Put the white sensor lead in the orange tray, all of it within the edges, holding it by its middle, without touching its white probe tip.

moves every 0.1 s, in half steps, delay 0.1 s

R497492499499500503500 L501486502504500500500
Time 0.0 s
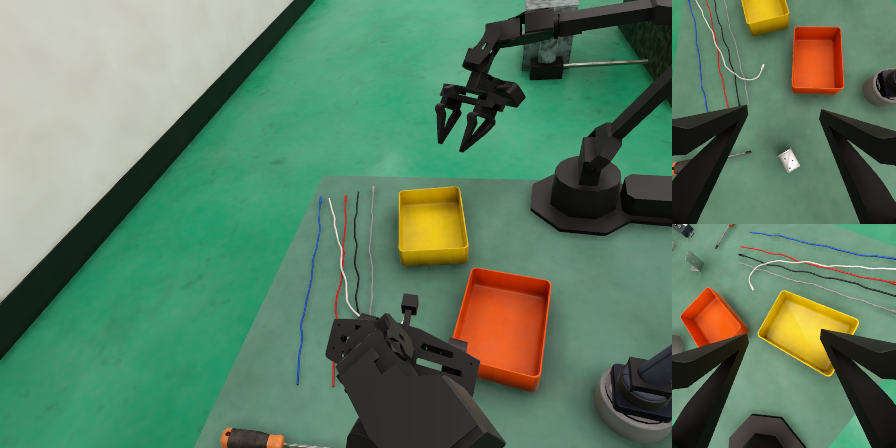C541 R536636438457580459459523588066 L504628327518580558594504465066

R487492495502494505500
R471492485508486507495
R444494473512472512500
R418492458518458516485
R399498451521450517500
R388504445522448519488
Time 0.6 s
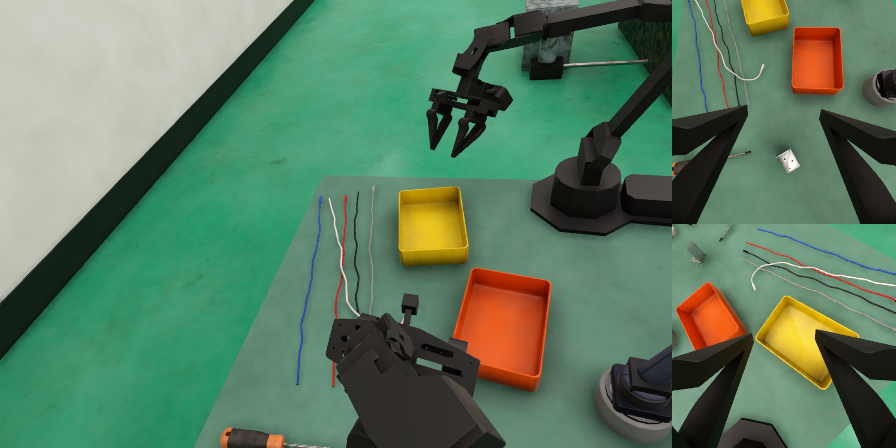C541 R530636435459581457447517583052 L504628327519579558594504465066

R382512441520448520500
R379516440517448519488
R381522440515450518500
R383528441514452516488
R386536442514454516500
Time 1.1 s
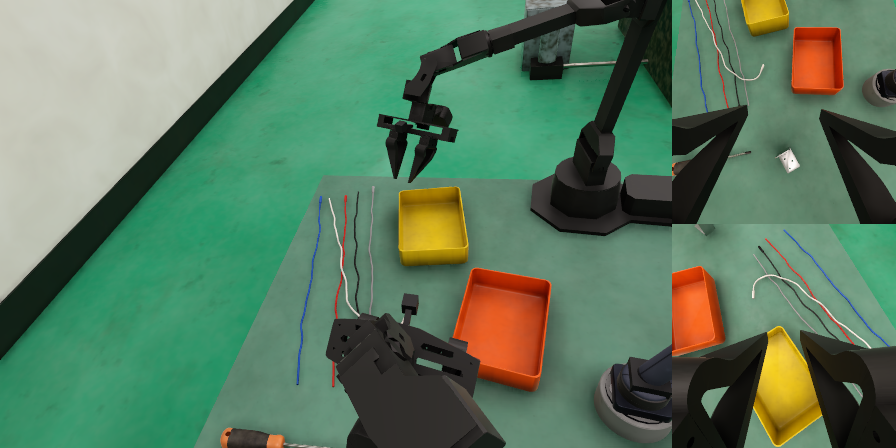C541 R508641424468583454419501559030 L504628327519579558594504465066

R389544443511454515493
R394554445509456516500
R397562448508458514500
R408572452506460513500
R418580454505462511500
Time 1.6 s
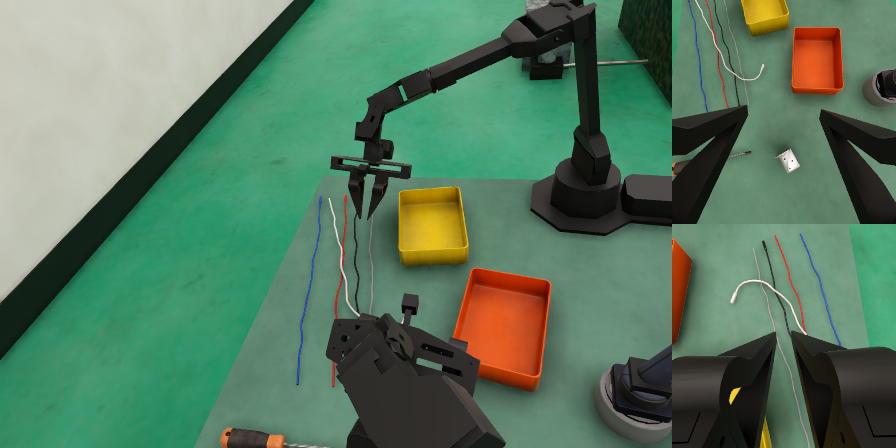C541 R487653413477585452405491530014 L504628327519579558594504465066

R435584463503470507500
R452578471500482504500
R465564481
R475546487497500503500
R481524491497504503500
